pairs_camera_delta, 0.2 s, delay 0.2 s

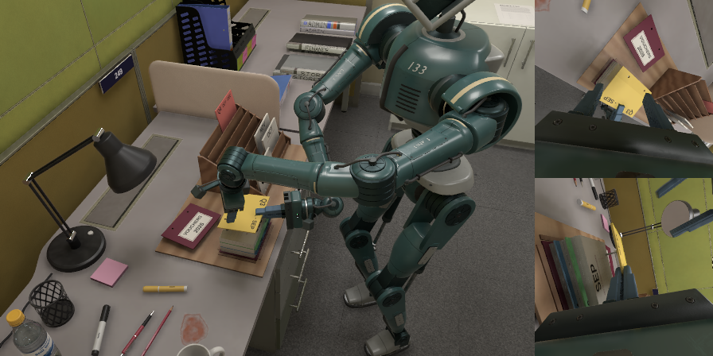R -22 102 1266, -99 10 3, -9 -76 -65, 2. L -103 72 1146, -15 50 86, -22 -86 46, 70. Base. Camera 1047, -2 -74 -67

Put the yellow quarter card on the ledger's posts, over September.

R: position x=+0 y=+9 z=+8 rotation rx=-0.5 ry=+1.5 rz=-1.7 grip=-2 | L: position x=+0 y=+0 z=+0 | base forward=+0 left=+0 turn_left=+0.0
